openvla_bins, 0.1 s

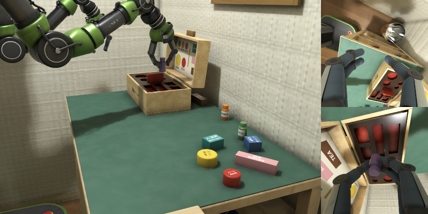R 9 -170 1130, 4 86 51, -97 16 -20, 18, tips 0 -18 145, 12 17 146, -12 16 146. L -277 -263 1329, 1 94 34, 80 -21 56, 45, tips 0 32 145, 12 -31 146, -12 -31 146. Base. Camera 397, 0 -94 -34

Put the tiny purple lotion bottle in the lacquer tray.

126 125 135 129 127 128 5 128 128 128 128 128 128 128 128 128 128 128 128 128 128 128 92 128 128 128 128 128 128 128 128 128 128 128 128
